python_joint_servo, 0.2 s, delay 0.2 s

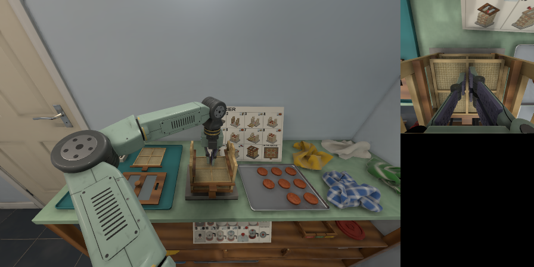R joints -50 109 81 108 69 92 -59, 680 -57 114, 0 0 -100, -1 -100 0, 5. Torso joints 611. Base. Camera 245 -2 541, 84 -2 -55, -2 -100 0
arm.servo_j([-0.875, 1.910, 1.417, 1.881, 1.199, 1.603, -1.032])
arm.gripper.move(0.005)
torso.move(0.611)
base.move(0.000, 0.000, 0.000)

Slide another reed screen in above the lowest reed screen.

arm.servo_j([-0.866, 1.908, 1.423, 1.864, 1.205, 1.603, -1.022])
arm.gripper.move(0.000)
